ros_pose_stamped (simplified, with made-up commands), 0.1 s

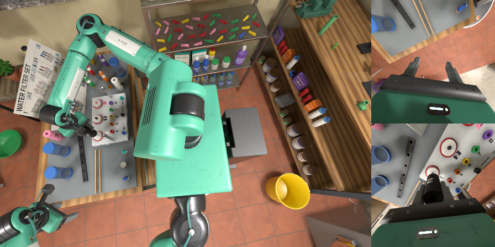R 541 -144 1056, 0 1 -100, -68 -74 0, 40. L 544 199 1129, -1 0 -100, -87 49 1, 69. Base. Camera 65 118 1836, -1 -31 -95, -100 8 -1
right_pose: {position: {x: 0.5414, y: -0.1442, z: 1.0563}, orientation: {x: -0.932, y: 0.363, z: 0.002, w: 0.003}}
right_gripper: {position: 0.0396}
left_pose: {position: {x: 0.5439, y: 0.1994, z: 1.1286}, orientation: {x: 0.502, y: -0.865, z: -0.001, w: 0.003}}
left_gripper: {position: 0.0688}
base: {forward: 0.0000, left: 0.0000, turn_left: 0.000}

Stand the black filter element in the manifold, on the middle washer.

right_pose: {position: {x: 0.5500, y: -0.1795, z: 1.0592}, orientation: {x: -0.899, y: 0.437, z: 0.000, w: 0.002}}
right_gripper: {position: 0.0348}
left_pose: {position: {x: 0.5439, y: 0.1991, z: 1.1287}, orientation: {x: 0.502, y: -0.865, z: -0.002, w: 0.003}}
base: {forward: 0.0000, left: -0.0002, turn_left: 0.000}
